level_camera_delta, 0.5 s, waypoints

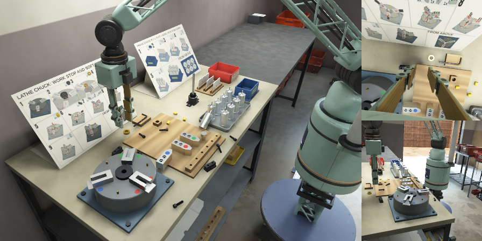R -220 588 831, 0 100 -1, 56 1 83, 42. Base. Camera 701, 0 58 81, 100 -1 0

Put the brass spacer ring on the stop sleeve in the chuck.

R491557551502470501500 B500500500
